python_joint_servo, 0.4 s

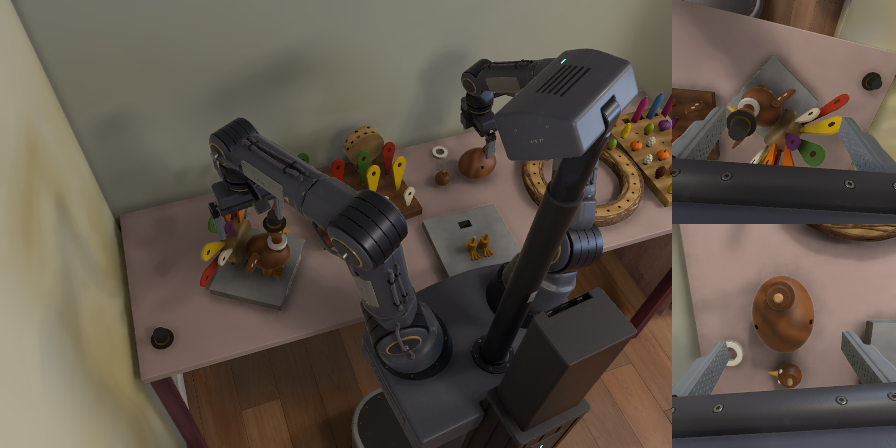R joints 2 35 -3 90 -34 58 -71, 507 -303 138, -1 -17 -98, -100 6 0, 110. L joints 80 -8 58 95 -12 82 -20, 344 381 340, 0 0 -100, 0 100 0, 110. Torso joints 525. Base. Camera -413 538 1318, 55 -25 -79, -42 -91 0
right.servo_j([0.034, 0.609, -0.050, 1.572, -0.593, 1.018, -1.247])
right.gripper.move(0.110)
left.servo_j([1.388, -0.132, 1.020, 1.651, -0.215, 1.436, -0.349])
left.gripper.move(0.110)
torso.move(0.525)
base.move(0.000, 0.000, 0.000)

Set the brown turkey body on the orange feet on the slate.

right.servo_j([0.044, 0.629, -0.054, 1.576, -0.601, 0.991, -1.250])
